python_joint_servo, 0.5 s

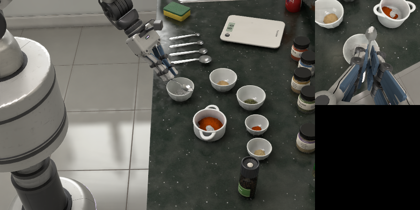R joints 36 43 124 71 -36 165, 329 -390 98, -3 -66 -75, -99 9 -4, 7. Torso joints 173. Camera -598 -992 1029, 59 41 -69, 52 -85 -6
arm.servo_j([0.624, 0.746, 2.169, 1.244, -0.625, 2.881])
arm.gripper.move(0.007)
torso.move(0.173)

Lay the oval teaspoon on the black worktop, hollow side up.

arm.servo_j([0.871, 0.730, 2.066, 1.358, -0.487, 2.458])
arm.gripper.move(0.000)
